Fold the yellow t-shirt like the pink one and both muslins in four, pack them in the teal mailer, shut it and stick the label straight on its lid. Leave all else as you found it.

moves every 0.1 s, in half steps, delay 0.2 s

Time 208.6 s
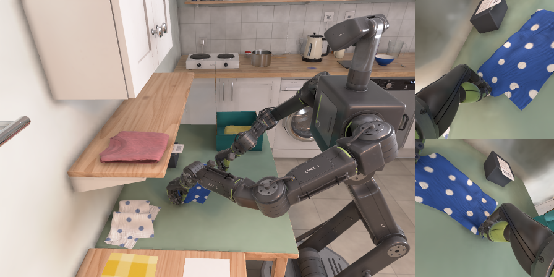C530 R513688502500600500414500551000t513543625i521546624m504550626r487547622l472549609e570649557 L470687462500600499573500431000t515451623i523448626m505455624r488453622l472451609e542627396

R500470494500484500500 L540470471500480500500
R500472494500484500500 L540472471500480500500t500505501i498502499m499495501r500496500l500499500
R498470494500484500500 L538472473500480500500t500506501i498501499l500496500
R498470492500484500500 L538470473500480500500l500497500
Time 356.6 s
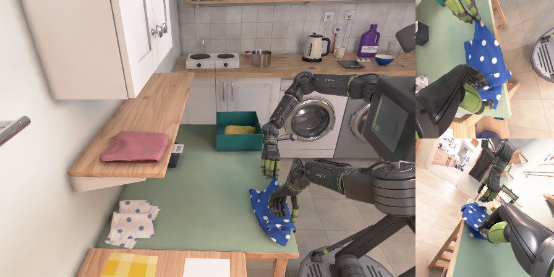C530 R568681484498586449486450415000t514546623i522550626m504542622r487547622l472549609e614608571 L565675426502593462535464414038t515480624i521427626m504427626r488426622l472425609e594588358

R502498499 L503502518487526491500
L503502520487526491500
L503504520487524491500
L504516522487520491500
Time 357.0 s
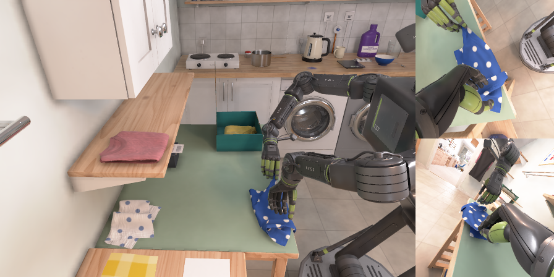C530 R568681484498586449486450415000t514546623i522550626m504542622r487547622l472549609e614608571 L565676430500589454515454412038t515480624i521427626m504427626r488426622l472425609e589588366

L502530524485516492500
L503538518488512493500
L503538510491508496500e488522539
L502522501e494508522
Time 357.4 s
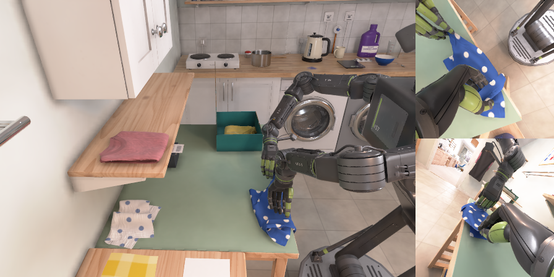C530 R568681484498586449486450415000t514546623i522550626m504542622r487547622l472549609e614608571 L565680435498583445499445417038t515480624i521427626m504427626r488426622l472425609e585591377

L501506498e499502504
hold
L503498497
hold
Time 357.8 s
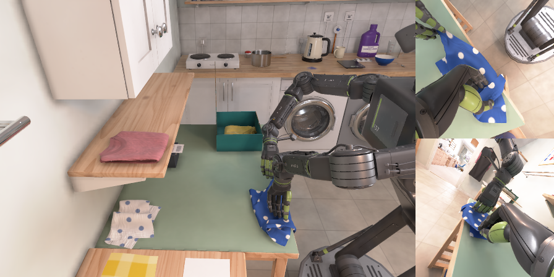C530 R568681484498586449486449415000t514546623i522550626m504542622r487547622l472549609e614608571 L565685436498582442497442418038t515480624i521427626m504427626r488426622l472425609e583593382

hold
hold
L501500498
hold
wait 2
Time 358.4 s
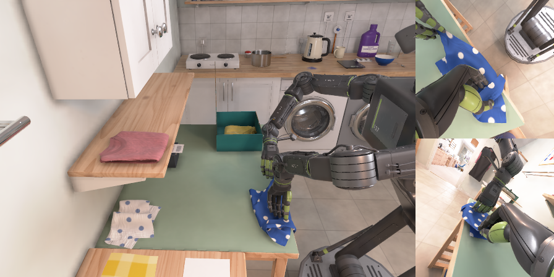C530 R568681484498586449486449415000t514546623i522550626m504542622r487547622l472549609e614608571 L565685436498582443497443418038t515480624i521427626m504427626r488426622l472425609e583593382

L501498489
L501500481
L502500477
L502498479
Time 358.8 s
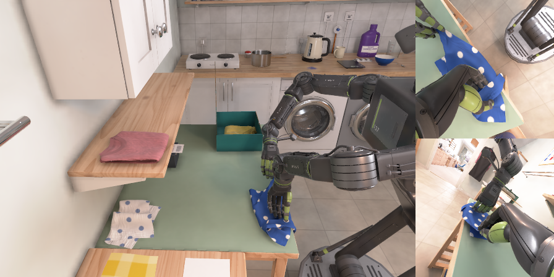C530 R568681484498586449486449415000t514546623i522550626m504542622r487547622l472549609e614609571 L565685434498582443497443418038t515480624i521427626m504427626r488426622l472425609e583593381

L502498479
L502498477
L500498477
L500498477
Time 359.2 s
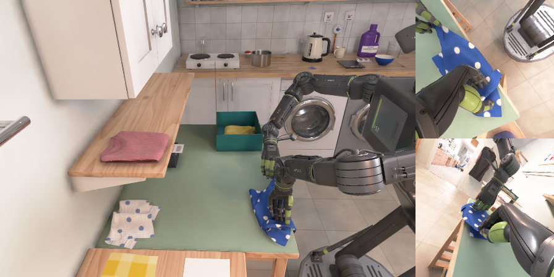C530 R568681484498586449486449415000t514546623i522550626m504542622r487547622l472549609e614609571 L565685430498582443497443418038t515480624i521427626m504427626r488426622l472425609e584593377

L501498479
L501498479
L502498479
L502498479
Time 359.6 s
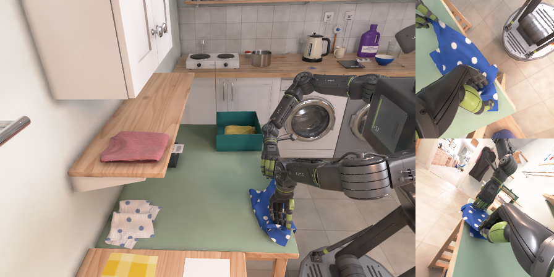C530 R568681484498586449486449415000t514546623i522550626m504542622r487547622l472549609e614609571 L565685425498582443497443418038t515480624i521427626m504427626r488426622l472425609e586593374

L501498479
L501498479e505494488
L501498479e507494486
L500498477e507500486
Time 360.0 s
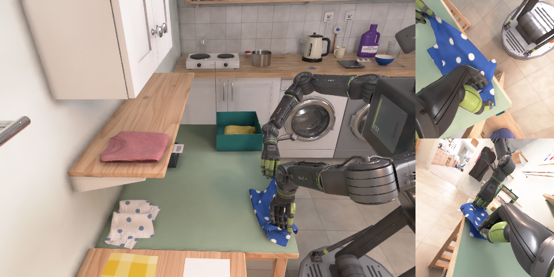C530 R568681484498586449486450415000t514546623i522550626m504542622r487547622l472549609e614609571 L565685421498582443497443418038t515480624i521427626m504427626r488426622l472425609e587593370

L502500477e508500483
L503498481e507498486
L503498487e503496495
hold
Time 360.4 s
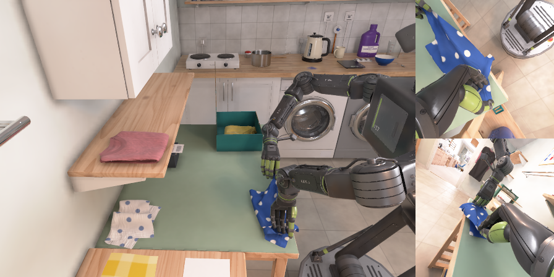C530 R568681484498586449486450415000t514546623i522550626m504542622r487547622l472549609e614608571 L564685416498582443497443418038t515480624i521427626m504427626r488426622l472425609e589592367

hold
hold
hold
hold
